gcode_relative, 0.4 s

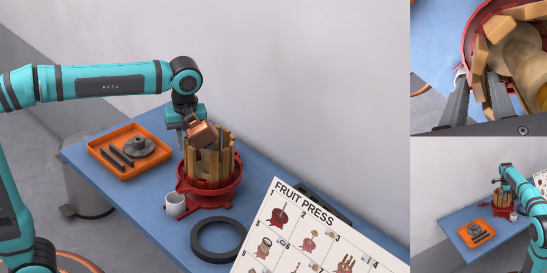R 545 -65 192, 0 -1 -100, 98 -19 0, 25. Camera 114 -1301 1165, 30 75 -59, 93 -37 0

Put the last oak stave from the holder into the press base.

G91 G1 X2.0 Y-1.3 Z47.4 A0.0 B0.1 C0.5 S25.0
